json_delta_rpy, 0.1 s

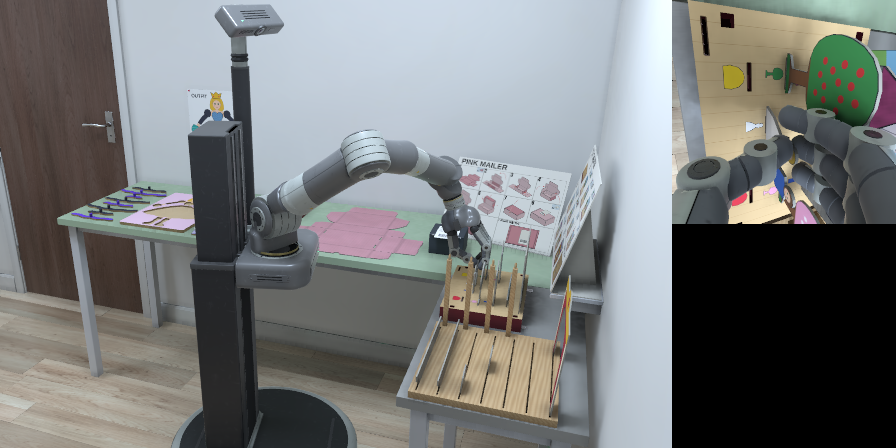R 633 95 114, 38 -10 -92, 89 -22 39, 0, tips 0 -4 172, 30 4 174, 0 16 179, -30 19 178. Base. Camera 380 -1638 858, -9 93 -35, 100 9 0

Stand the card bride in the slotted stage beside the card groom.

{"arm": {"thumb": {"thumb_x": 0.0, "thumb_y": -9.4, "thumb_z": 3.6}, "middle": {"middle_x": 0.0, "middle_y": 10.5, "middle_z": 2.7}}}
